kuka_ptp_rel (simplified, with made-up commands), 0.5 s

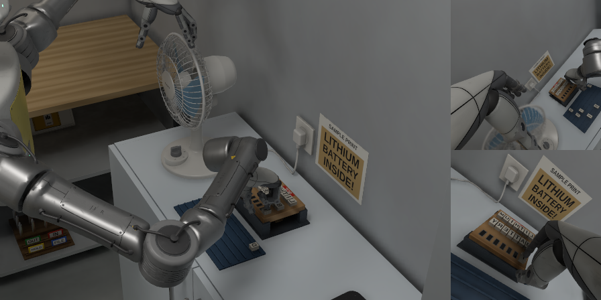R joints 59 39 -52 93 -134 70 -138, 667 -55 882, 2 1 -100, 95 31 2, 15, tips 15 29 134, 16 72 135, 7 47 80, -11 43 71. L joints 103 69 -52 119 -90 101 -107, 463 144 1248, 0 0 -100, -100 0 0, 104, tips 9 10 133, 25 -112 135, 6 -113 135, -11 -113 131. Torso joints 699. Base. Camera 355 -1420 1990, 13 82 -56, 99 -16 1

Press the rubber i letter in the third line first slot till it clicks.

R: PTP_REL {A1 0.72, A2 -0.41, A3 1.03, A4 1.71, A5 0.03, A6 2.63, A7 0.89}
R: GRIP(15.0)
L: PTP_REL {A1 0.07, A2 0.07, A3 0.06, A4 -0.07, A5 0.10, A6 0.05, A7 -0.09}
SET_torso({t1 -1.0})
